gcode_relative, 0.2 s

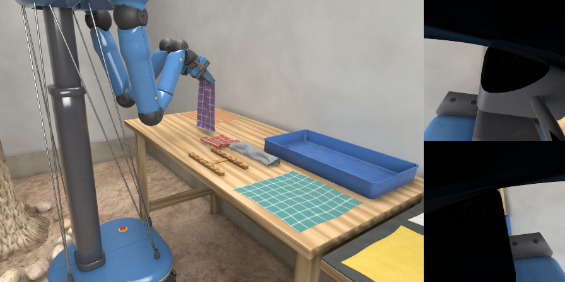R 496 -79 274, 74 3 -67, 67 -2 74, 3. L 493 19 278, 75 -3 -66, -66 -1 -75, 4. Base. Camera -301 -1316 478, 52 79 -32, 84 -54 1

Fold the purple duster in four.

T1 G91 G1 X0.7 Y-0.8 Z-3.8 A0.1 B0.3 C0.0 S5.6
T2 G91 G1 X1.0 Y0.4 Z-4.8 A0.0 B0.0 C0.0 S5.8
